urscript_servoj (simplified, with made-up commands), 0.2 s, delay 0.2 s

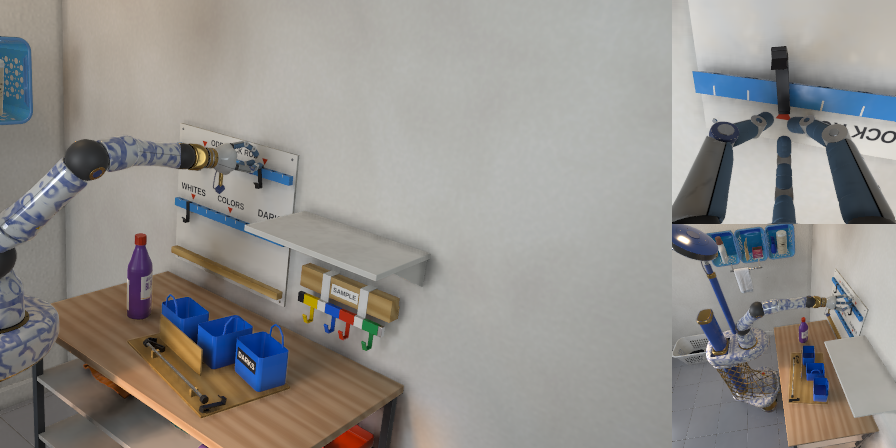R joints 53 38 64 84 46 -21 -143, 787 -142 1320, 98 -14 -12, 18 90 40, 20, tips 0 -23 149, 11 7 146, -17 10 147. Torso joints 567. Base. Camera -629 -1523 1759, 77 57 -30, 62 -78 11
servoj([0.9198, 0.6656, 1.1100, 1.4645, 0.7947, -0.3628, -2.4966])
rq_move(218)
set_thumb([0.000, -0.023, 0.149])
set_index([0.011, 0.007, 0.146])
set_middle([-0.017, 0.010, 0.147])
set_torso([0.567])
set_base([0.000, 0.000, 0.0000])

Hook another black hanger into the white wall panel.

servoj([1.0932, 0.5816, 1.2322, 1.6191, 0.7527, -0.3705, -2.4106])
rq_move(199)
set_thumb([0.000, -0.024, 0.147])
set_index([0.020, 0.012, 0.147])
set_middle([-0.020, 0.012, 0.147])
